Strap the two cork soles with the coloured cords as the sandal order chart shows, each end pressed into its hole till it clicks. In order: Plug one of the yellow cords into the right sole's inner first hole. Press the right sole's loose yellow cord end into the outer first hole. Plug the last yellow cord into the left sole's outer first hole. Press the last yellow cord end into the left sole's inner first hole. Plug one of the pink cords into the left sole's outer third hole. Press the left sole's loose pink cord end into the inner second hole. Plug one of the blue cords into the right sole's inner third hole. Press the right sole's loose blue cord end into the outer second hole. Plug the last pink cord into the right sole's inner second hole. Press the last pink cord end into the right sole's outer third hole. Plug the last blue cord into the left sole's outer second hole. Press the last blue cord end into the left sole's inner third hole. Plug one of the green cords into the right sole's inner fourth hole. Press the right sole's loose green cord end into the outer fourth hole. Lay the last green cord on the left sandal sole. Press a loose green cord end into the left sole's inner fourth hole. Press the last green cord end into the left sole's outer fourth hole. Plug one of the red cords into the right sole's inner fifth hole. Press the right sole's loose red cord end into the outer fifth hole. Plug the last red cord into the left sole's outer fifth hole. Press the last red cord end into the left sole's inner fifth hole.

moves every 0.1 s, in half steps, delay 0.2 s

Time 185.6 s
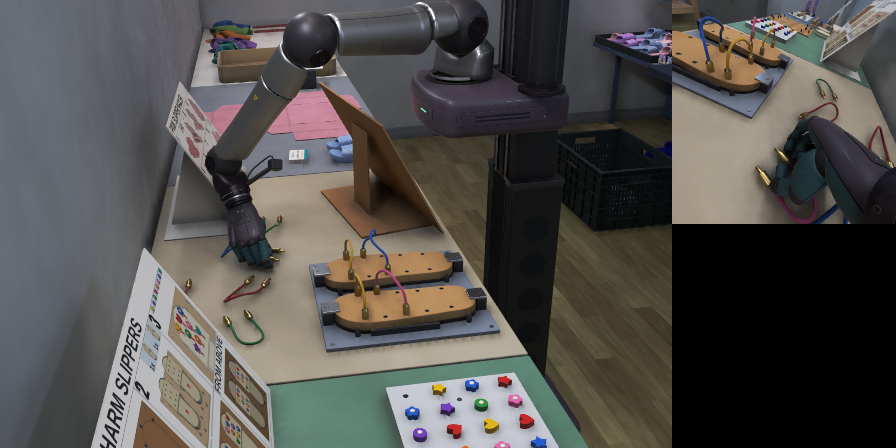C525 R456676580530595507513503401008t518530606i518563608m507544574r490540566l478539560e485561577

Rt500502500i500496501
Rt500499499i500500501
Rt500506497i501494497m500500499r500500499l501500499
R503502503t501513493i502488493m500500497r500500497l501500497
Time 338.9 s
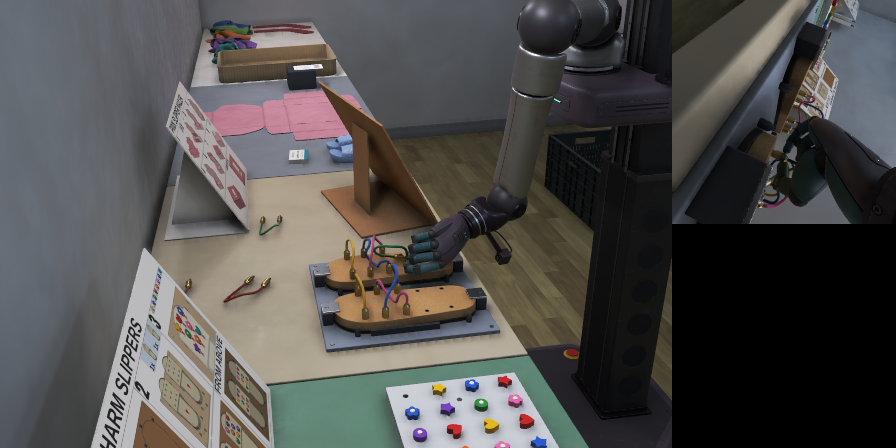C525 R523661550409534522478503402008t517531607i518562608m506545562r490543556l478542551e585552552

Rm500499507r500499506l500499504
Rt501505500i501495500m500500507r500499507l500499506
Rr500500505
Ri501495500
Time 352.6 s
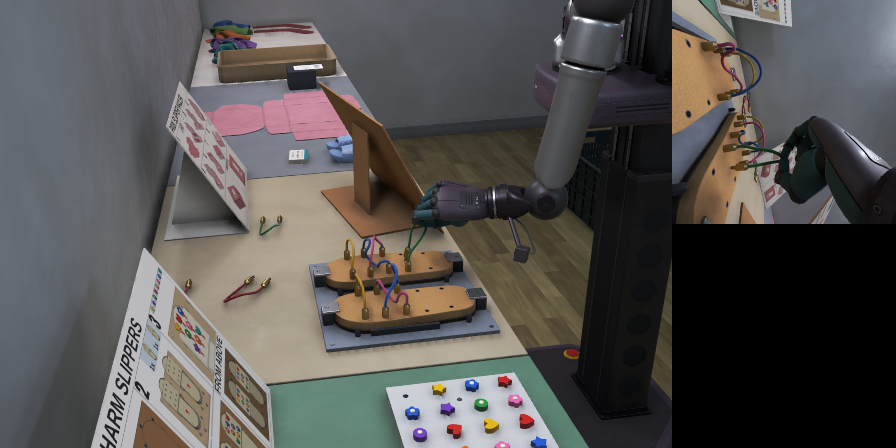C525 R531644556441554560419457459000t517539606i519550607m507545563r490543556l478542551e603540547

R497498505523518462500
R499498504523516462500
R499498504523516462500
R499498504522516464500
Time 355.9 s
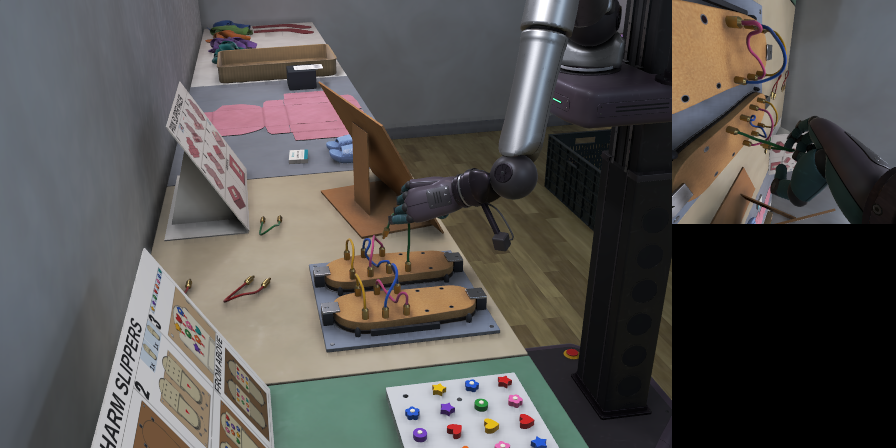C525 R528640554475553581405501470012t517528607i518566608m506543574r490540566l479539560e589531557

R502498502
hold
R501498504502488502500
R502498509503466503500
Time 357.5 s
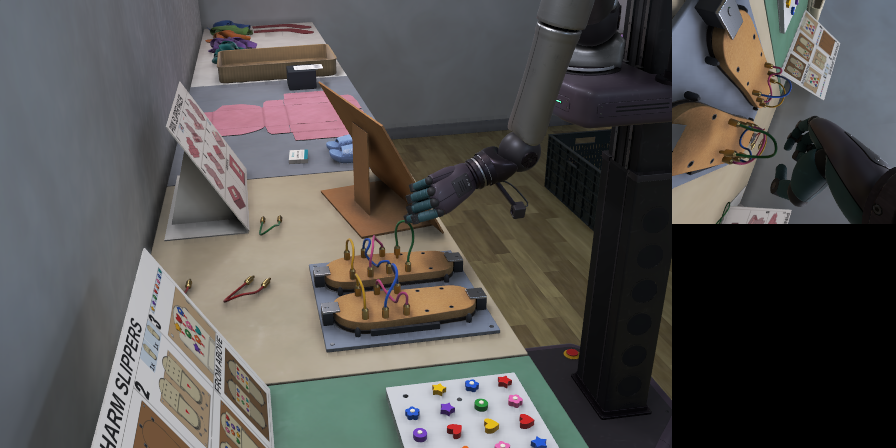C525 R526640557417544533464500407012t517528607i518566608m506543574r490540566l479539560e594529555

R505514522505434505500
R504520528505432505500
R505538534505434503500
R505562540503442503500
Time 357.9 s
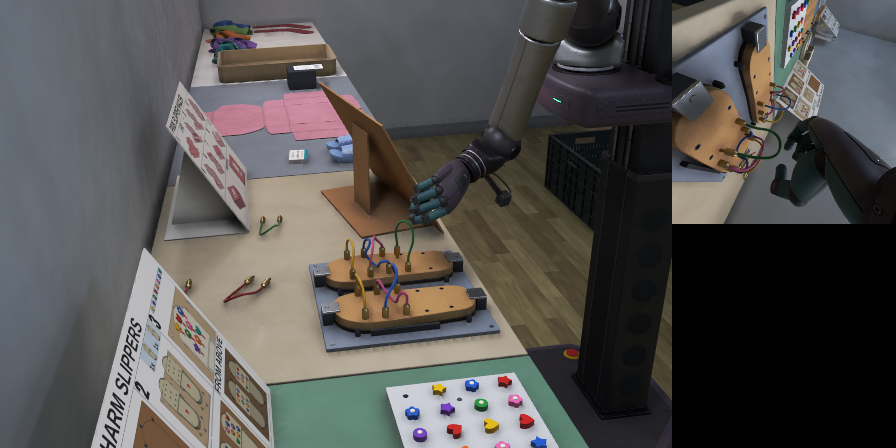C525 R526641558409542506495503400012t517528607i518566608m506543574r490540566l479539560e589534555

R506566538502456502500
R505546526
hold
hold
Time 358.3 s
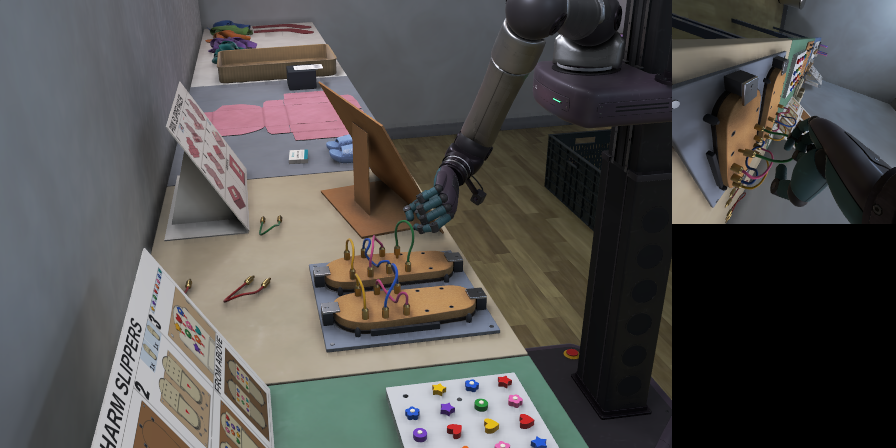C525 R527649563412541476528505404012t517528607i518566608m506543574r490540566l479539560e579550556

hold
hold
R488520499513488499500
R475540494523478499500
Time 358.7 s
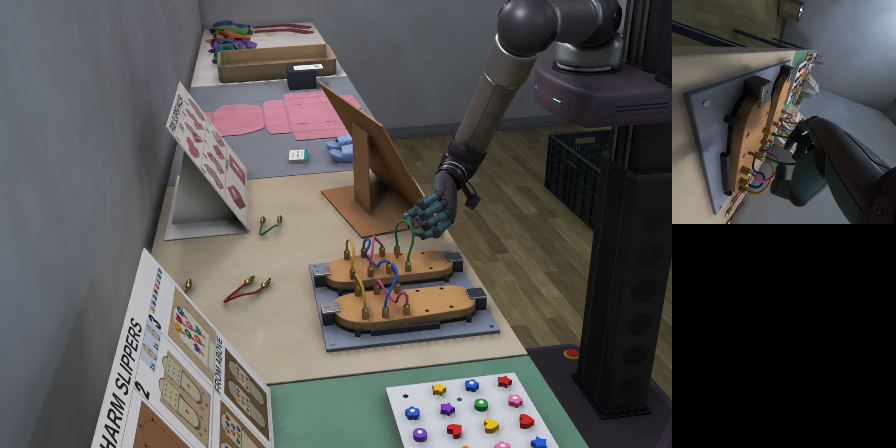C525 R527652564413540472533505406012t517528607i518566608m506543574r490540566l479539560e577555557

R467546491521478498500
R468538489513488499500
R473526492
R479518493
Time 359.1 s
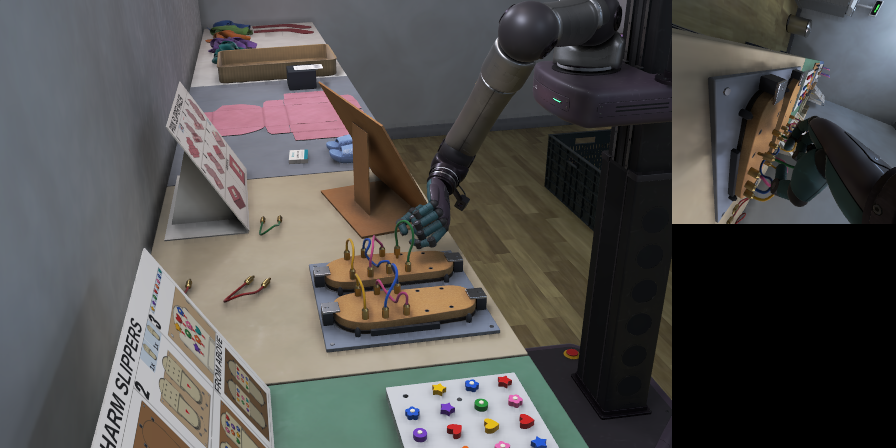C525 R523658562416544468542514410012t517528607i518566608m506543574r490540566l479539560e577559556

R486512497
R492508498
hold
hold
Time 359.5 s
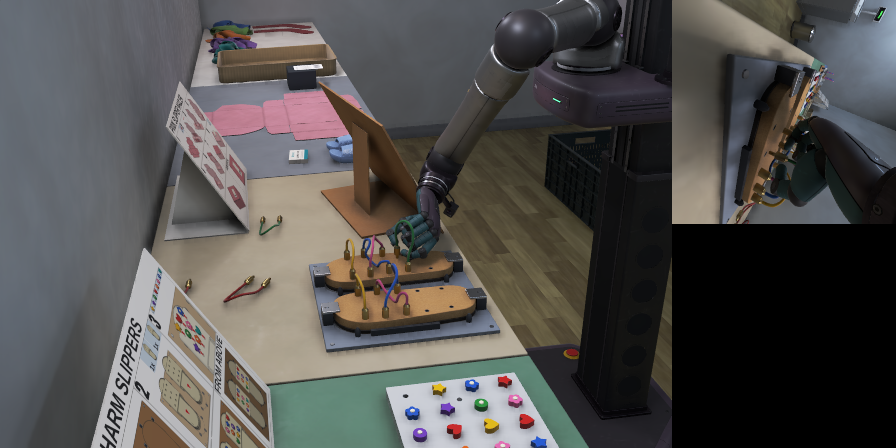C525 R520662561416544468542515411012t517528607i518566608m506543574r490540566l479539560e576561557

hold
Rt500505500i500495500
hold
Ri500495500
Ri501495500
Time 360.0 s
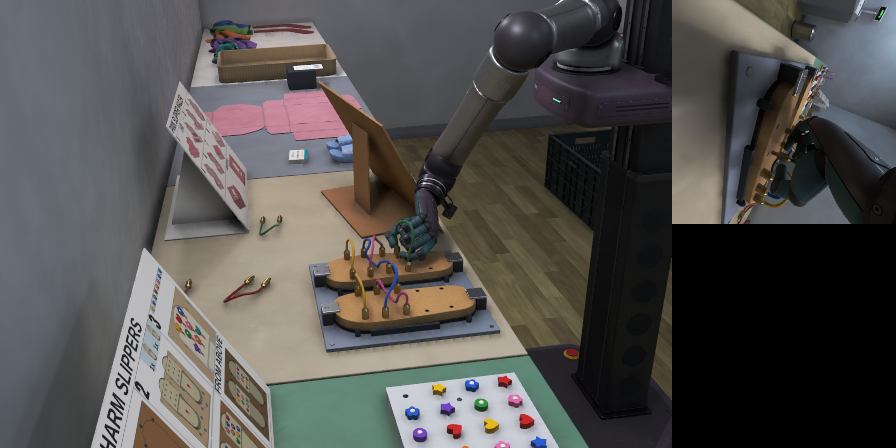C525 R519662561416544468542515411009t517530607i518564608m506543574r490540566l479539560e576561557

Rt500501500i501495500
Rt500498500i501494500
Rt500496500i500494500
Rt500502498i500497498
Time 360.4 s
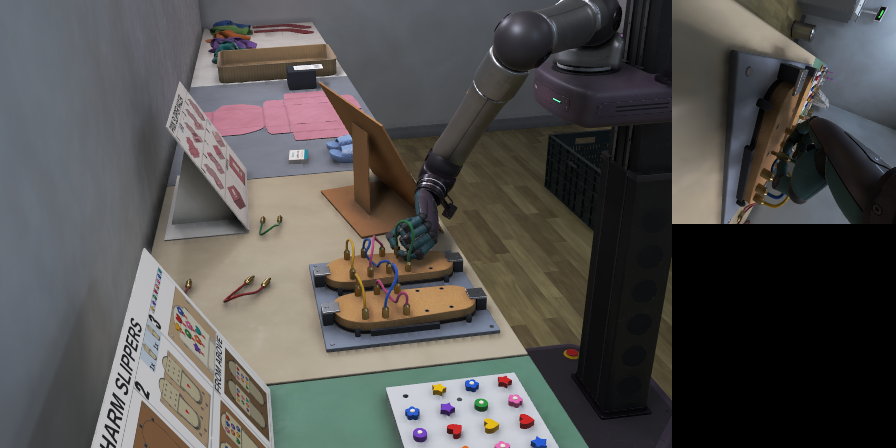C525 R519662561416544468542515411003t517533607i519558608m506543574r490540566l479539560e576561557

Rt501511495i501493495m500500498r500500498l500500498
Rt502518491i503489491m500500497r500500497
Rt502517491i503487491m500500497l501500497
Rt502516492i503486491m500500497r500500497l501501497
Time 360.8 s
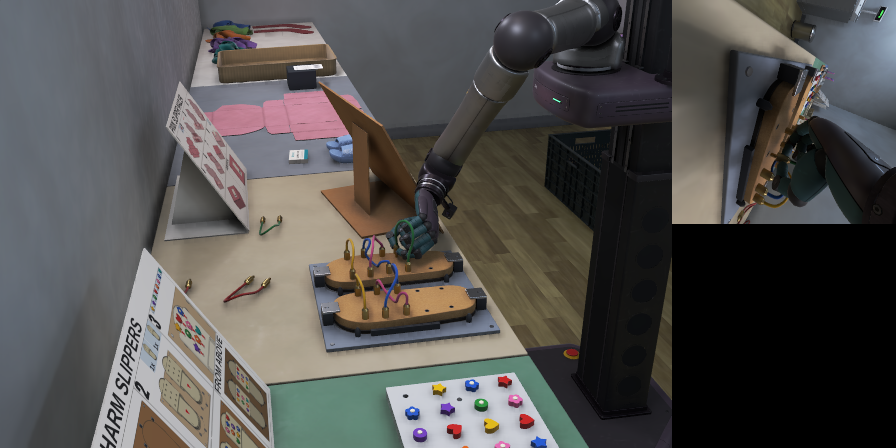C525 R519662561416544468542515411001t517534605i519555607m506543573r490540565l479539559e576561557

Rm500500497r500500497
Rm500500497r500500497l500500498
Rm500500497r500500497l500500498
hold
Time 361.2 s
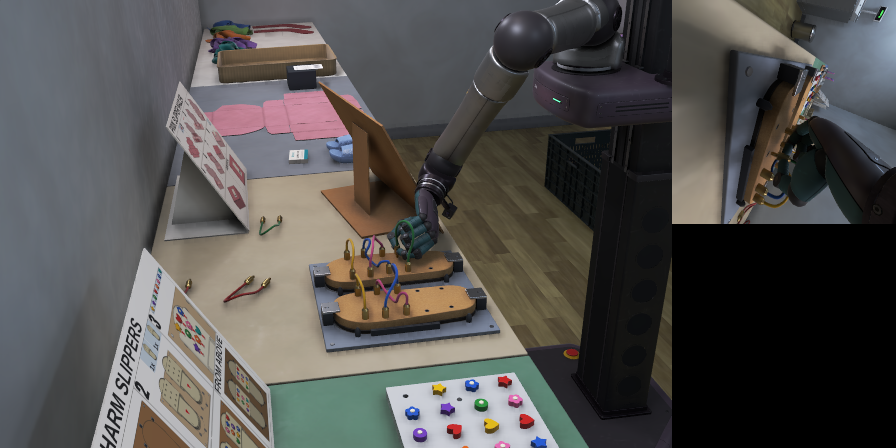C525 R519662561416544468542515411000t518535605i519555607m506543569r490540562l479540555e576561557

R502496502m500500497r500501497l500501498
R502492502
R502484500m500500497r500501498l500501498
R512462490498508489500
R522444484499516475500m500501498r500501499e528418492
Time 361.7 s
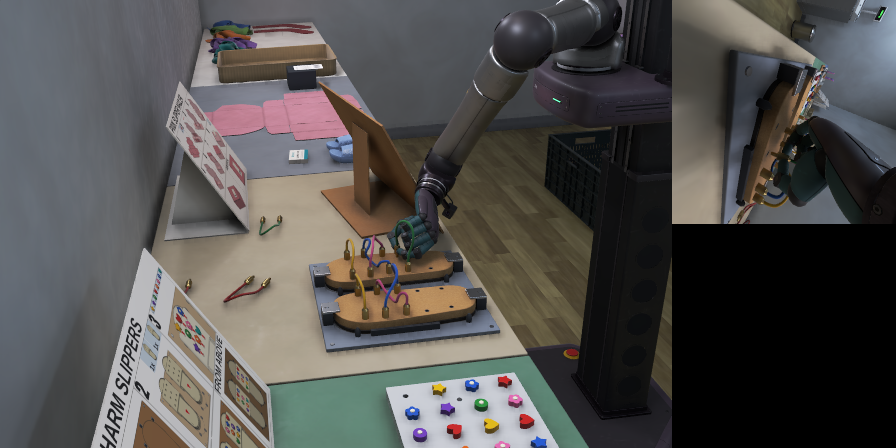C525 R519662561416544468542515411000t518535606i519555607m506544565r490541558l479540553e576561557

R522448484497526458500e527400498
R513472497497532448500
R497510514497534448500i503485491r499501499l500501499
R484536527497528456500
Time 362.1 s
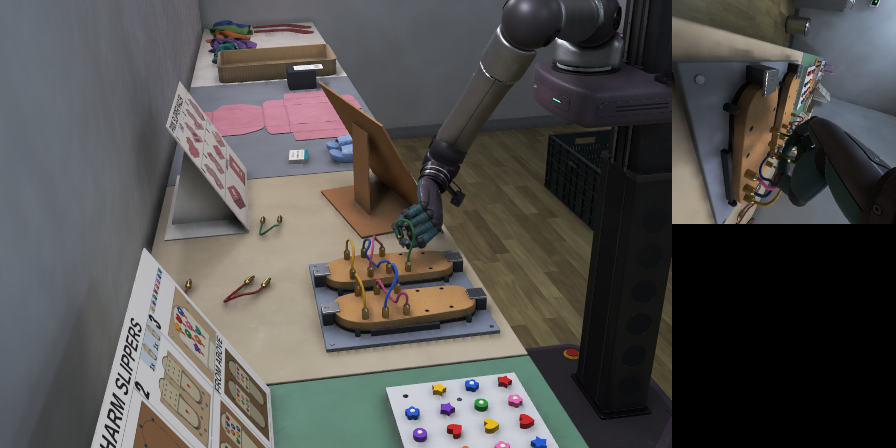C525 R522654559421556475535508407000t518535605i519555607m506544563r490542557l478541552e580546557

R484538525498518471500
hold
hold
hold
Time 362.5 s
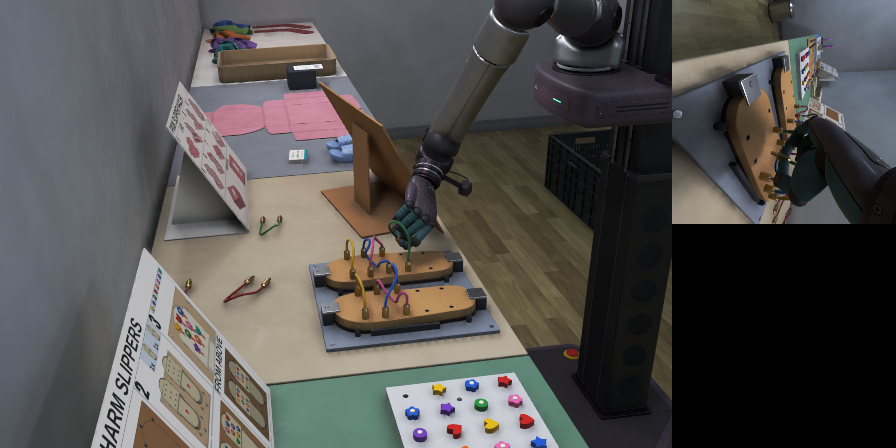C525 R521659562433573485523501403000t518535606i519555608m506544563r490542556l478542551e575545560

hold
hold
R503500505497500514500
R505500507492500527500
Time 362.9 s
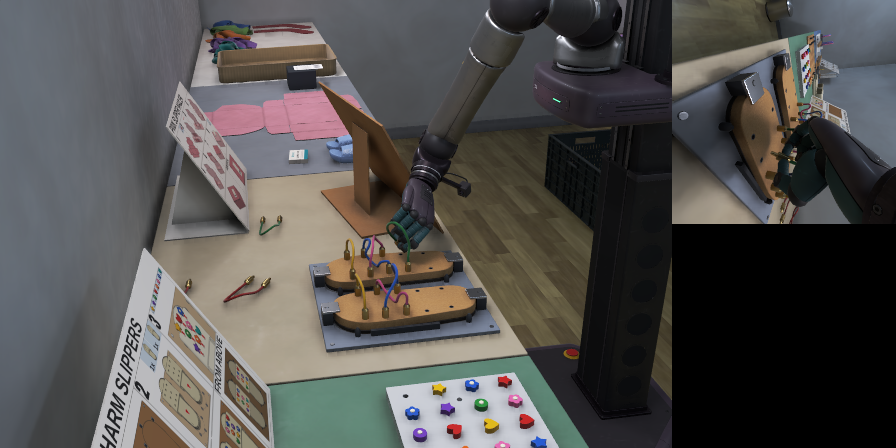C525 R521660563435574486521500402000t518535606i519555608m506544563r490542556l478542551e574545561

R506502510490500537500
R506502511489502541500
R504502511489502541500
R503502513489502541500
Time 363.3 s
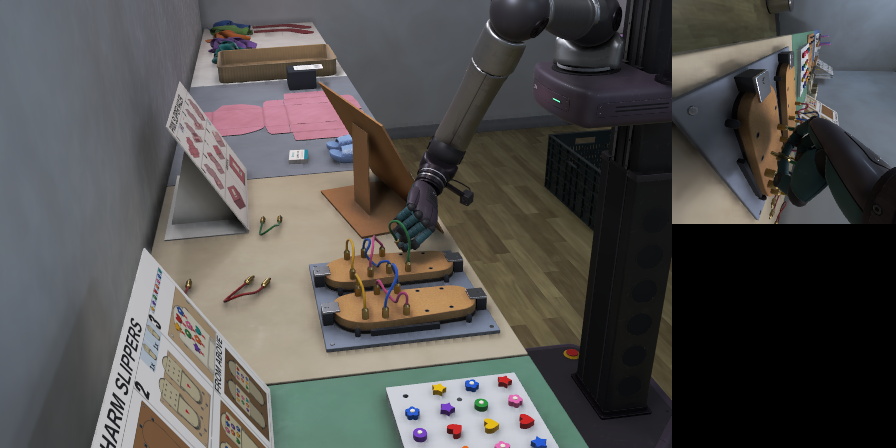C525 R521660563423561483521499402000t518535606i519555608m506544563r490542556l478542551e574551560

R503504513489500541500
R503506513489500539500
R504508509492500529500
R503508507
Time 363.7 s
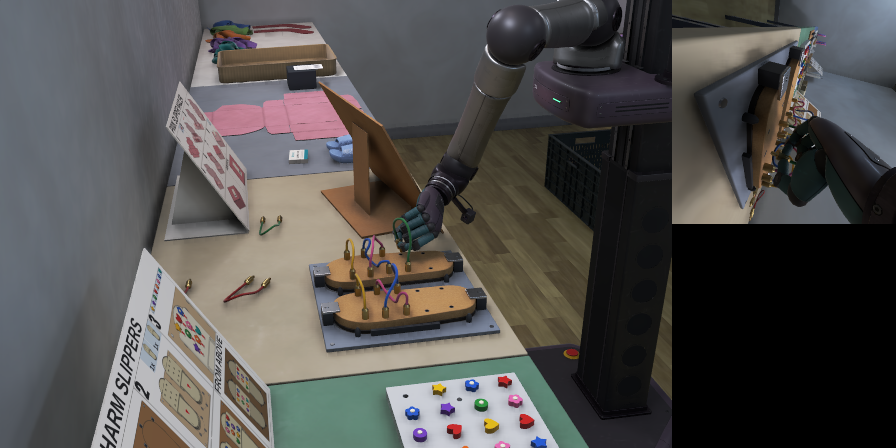C525 R520660565412543480521498402000t518535606i519555608m506544563r490542556l478542551e573559559

R503508503
R502506502
R503506503
hold
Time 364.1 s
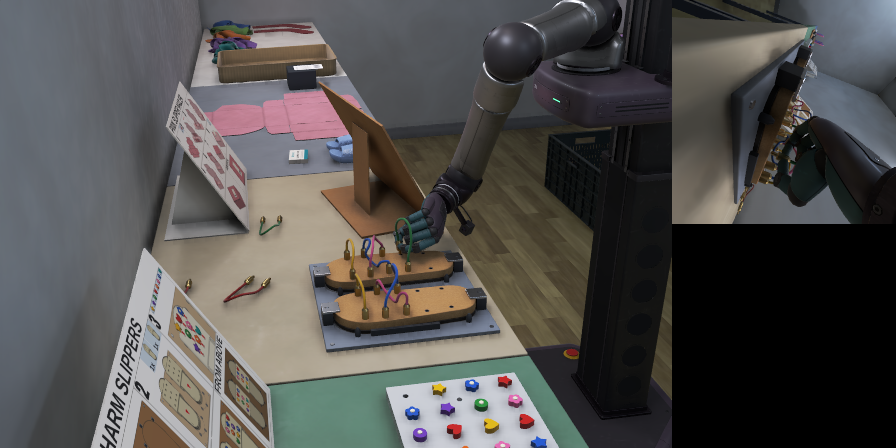C525 R521662566408534479521497402000t518535606i519555608m506544563r490542556l478542551e572567560

R503502503
R503502503
R505502503
R507502504
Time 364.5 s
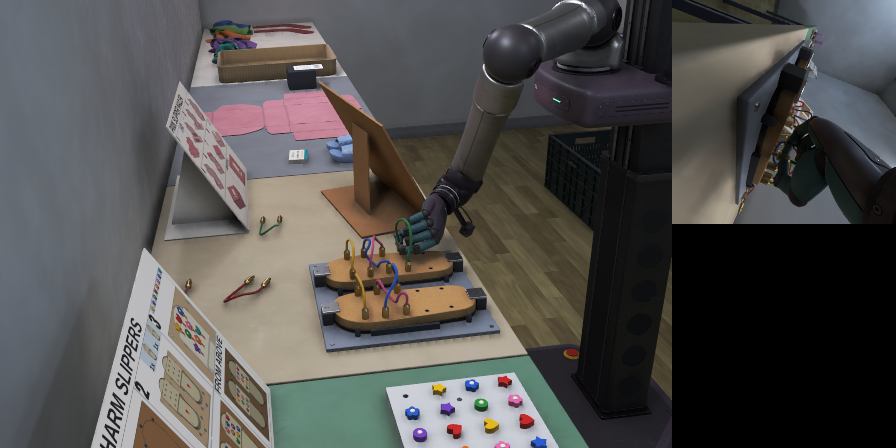C525 R521662566408534479521497402000t517535606i519555608m506544563r490542556l478542551e572567560

R507504504
R507504504
R503504503
R501506504
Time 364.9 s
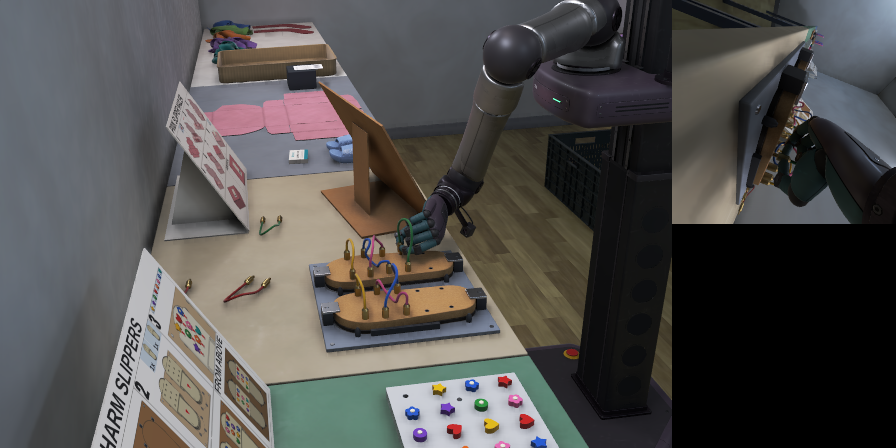C525 R521662566408534479521497402000t517535606i519555608m506544563r490542556l478542551e572568560

hold
R503506507
hold
hold
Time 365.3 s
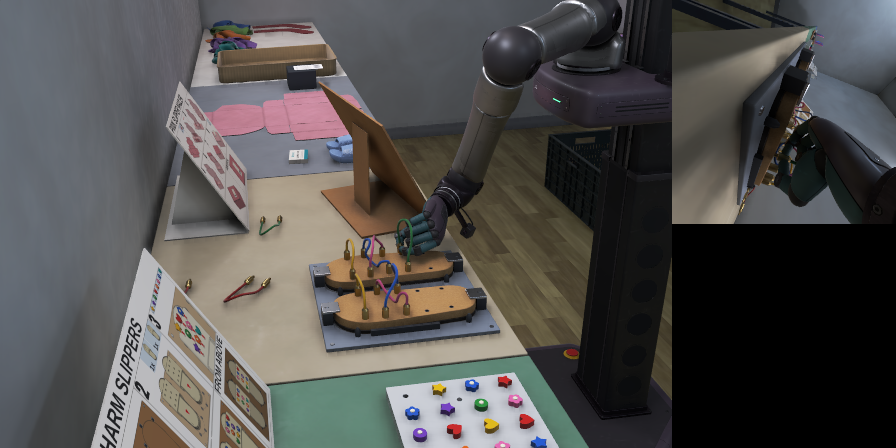C525 R521663566408534479521497402000t517535606i519555608m506544563r490542556l478542551e572568560

hold
Rt504517490i504484488m500501500r500501500
R503502503i504483487
R503504503t504518489
hold
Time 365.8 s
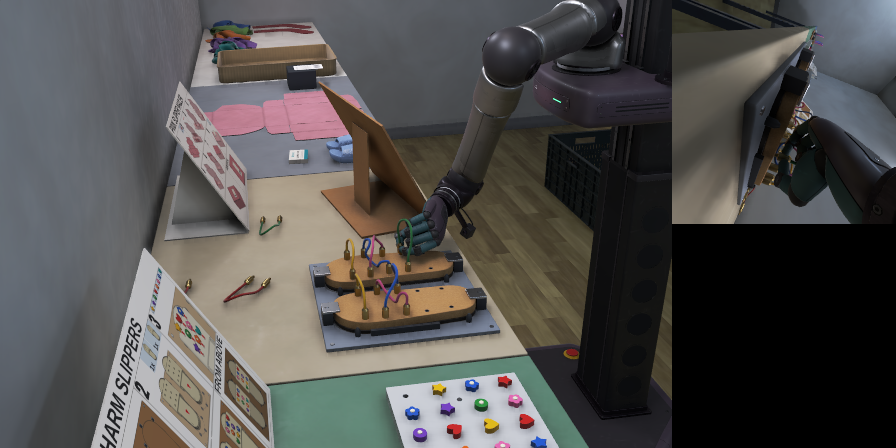C525 R521663566408534479521497402000t517535606i519555608m506545563r490543556l478542551e572568560

R503506503
hold
R503508503
hold
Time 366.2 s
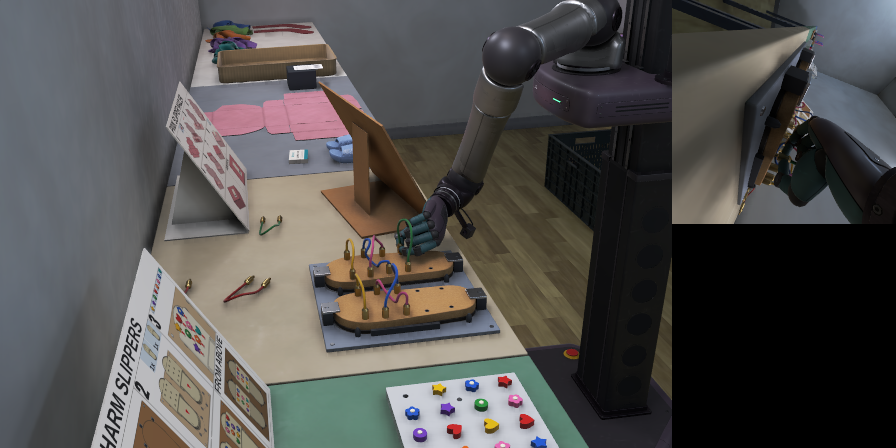C525 R521663566408534479521497402000t517535606i519555608m506545563r490543556l478542551e572568560

R503504503
R502502502t503514493i503486491
R502500502t501505498i501495497
R502498502t500499500i500501500
